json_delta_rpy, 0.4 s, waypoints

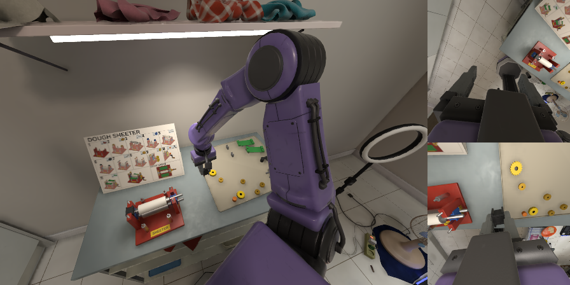R 435 -296 191, -1 -1 -100, -28 -96 1, 25. L 550 301 475, 0 0 -100, 0 -100 0, 94. Base. Head -42 42. Camera 112 -56 718, 55 -50 -67, -67 -74 0

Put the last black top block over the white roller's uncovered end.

{"right": {"position": {"x": 28.0, "y": 150.4, "z": 3.8}, "rotation": {"roll": 0.8, "pitch": -0.2, "yaw": -3.5}, "grip": 0.16}, "left": {"position": {"x": -0.2, "y": 0.0, "z": 0.2}}, "head": {"pan": 0.1, "tilt": 0.0}}
